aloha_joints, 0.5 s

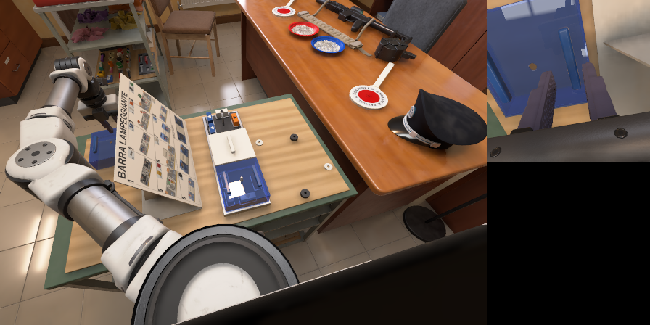R joints -48 90 96 47 86 86 -2, 864 290 118, 0 0 -100, 6 -100 0, 28. Torso joints 608. Base. Camera 239 -18 668, 54 -15 -83, -26 -97 0
[-0.845, 1.571, 1.668, 0.820, 1.501, 1.498, -0.037, 0.26, 0.608, 0.000, 0.000, 0.000]

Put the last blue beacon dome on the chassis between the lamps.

[-0.849, 1.561, 1.673, 0.830, 1.507, 1.485, -0.043, 0.26, 0.608, 0.000, 0.000, 0.000]
